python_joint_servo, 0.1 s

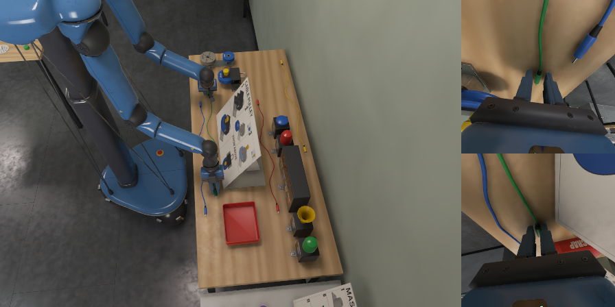R joints 24 2 74 -22 -65 77, 406 -448 17, 4 -40 -92, 100 -5 7, 15. L joints -25 9 65 -21 -84 117, 436 138 17, 2 39 -92, -100 4 -1, 25. Torso joints 833. Base. Camera 383 -1116 1379, 7 53 -85, 99 -14 0
right.servo_j([0.427, 0.036, 1.288, -0.388, -1.137, 1.342])
right.gripper.move(0.015)
left.servo_j([-0.441, 0.156, 1.138, -0.375, -1.462, 2.041])
left.gripper.move(0.025)
torso.move(0.833)
base.move(0.000, 0.000, 0.000)

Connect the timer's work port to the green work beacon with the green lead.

right.servo_j([0.427, 0.042, 1.277, -0.390, -1.127, 1.346])
right.gripper.move(0.000)
left.servo_j([-0.439, 0.160, 1.125, -0.377, -1.454, 2.043])
left.gripper.move(0.000)
